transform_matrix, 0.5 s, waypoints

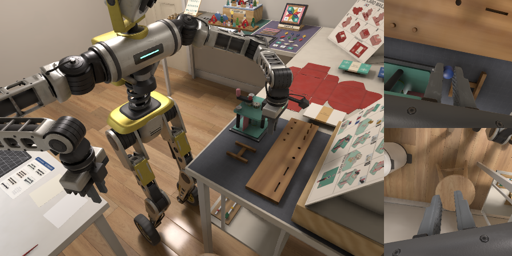R 301 -358 194, 0 0 -100, -50 87 0, 20. L 461 229 113, 1 0 -100, 12 -99 0, 15. Base. Camera 763 -420 715, -57 50 -65, 71 70 -8
right matrix: -0.868 -0.497 0.000 0.301 -0.497 0.868 0.003 -0.358 -0.002 0.002 -1.000 0.194; gripper: 0.020
left matrix: 0.993 0.119 0.007 0.461 0.119 -0.993 -0.002 0.229 0.007 0.003 -1.000 0.113; gripper: 0.015
base: 0.000 0.000 0.000

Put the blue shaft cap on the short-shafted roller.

right matrix: -0.868 -0.497 0.001 0.301 -0.497 0.868 0.002 -0.358 -0.002 0.001 -1.000 0.194
left matrix: 0.993 0.119 -0.001 0.366 0.119 -0.993 -0.003 0.296 -0.002 0.003 -1.000 0.163; gripper: 0.000
